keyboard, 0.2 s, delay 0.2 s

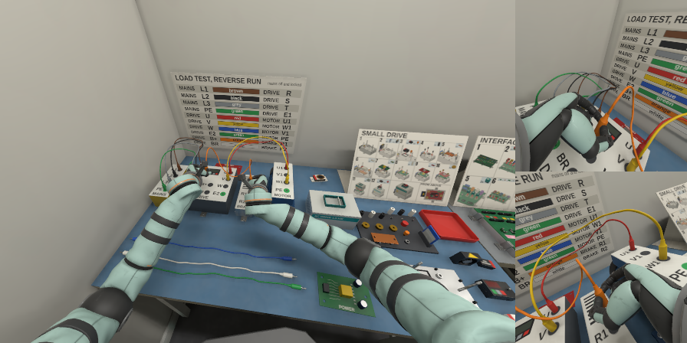R -26 468 483, -59 48 65, 76 8 64, 1, tips 15 30 89, 16 49 91, 5 37 52. L -186 436 504, 49 51 70, 83 -3 -56, 1, tips 15 -29 90, 15 -48 91, 5 -37 53. Base. Head -7 36. Camera 602, 1 66 75, 100 -1 0

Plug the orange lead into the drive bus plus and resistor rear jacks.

R> f6 i2 x1 thumb 0 -2 2 index -1 1 1 L> f6 w1 i2 x1 thumb -1 3 2 index -1 -2 2
